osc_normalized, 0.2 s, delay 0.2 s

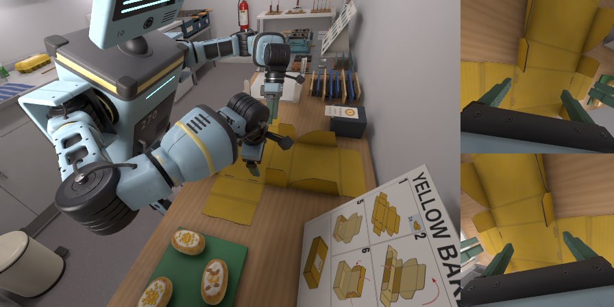R 537 -108 106, 3 38 -92, 2 -92 -38, 100. L 534 96 109, 4 -40 -92, 0 -92 40, 100. Base. Camera 645 -554 533, -31 68 -67, 94 33 -9

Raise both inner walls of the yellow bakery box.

[-0.116, -0.259, -0.093, -0.152, 0.016, -0.003, -0.81, -0.119, 0.255, -0.099, 0.143, 0.020, 0.000, -0.82, 0.000, 0.000, 0.000]
